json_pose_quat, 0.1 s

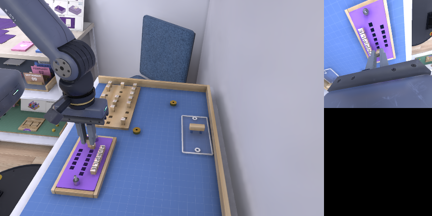R 482 -91 82, 0 0 -100, -100 0 0, 12. Base. Camera 689 -509 518, -4 80 -60, 100 8 5
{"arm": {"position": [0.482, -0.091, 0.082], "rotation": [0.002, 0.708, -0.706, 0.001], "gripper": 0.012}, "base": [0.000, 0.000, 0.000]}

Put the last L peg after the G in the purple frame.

{"arm": {"position": [0.482, -0.093, 0.069], "gripper": 0.000}}
